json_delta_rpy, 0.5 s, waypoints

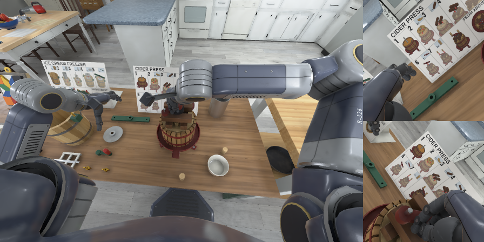R 406 58 310, -1 0 -100, 91 42 -1, 0, tips 16 57 121, 26 48 123, 5 47 120, -10 41 62, -22 40 56. L 402 335 264, 0 0 -100, -100 9 0, 96, tips 15 34 109, 21 -126 109, 4 -128 111, -13 -128 107, -30 -122 87. Base. Head 5 54. Camera 105 6 671, 58 5 -81, 9 -100 0

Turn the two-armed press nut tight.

{"right": {"position": {"x": 69.8, "y": 32.1, "z": -1.6}, "rotation": {"roll": -0.1, "pitch": -0.1, "yaw": 0.0}, "thumb": {"thumb_x": 1.6, "thumb_y": 20.9, "thumb_z": -14.7}, "index": {"index_x": -5.3, "index_y": -12.8, "index_z": -5.9}, "middle": {"middle_x": -1.2, "middle_y": -9.2, "middle_z": -4.5}, "ring": {"ring_x": 0.0, "ring_y": 0.0, "ring_z": -2.3}, "little": {"little_x": 0.5, "little_y": 0.9, "little_z": -1.3}}, "left": {"position": {"x": 0.5, "y": 1.6, "z": -0.8}, "thumb": {"thumb_x": 0.5, "thumb_y": 0.6, "thumb_z": -0.8}, "index": {"index_x": -0.1, "index_y": 0.0, "index_z": -0.1}, "ring": {"ring_x": 0.1, "ring_y": -0.1, "ring_z": 0.2}, "little": {"little_x": -0.1, "little_y": -0.7, "little_z": -0.4}}, "base": {"forward": 0.0, "left": 0.2, "turn_left": 0.0}, "head": {"pan": -0.1, "tilt": 0.0}}
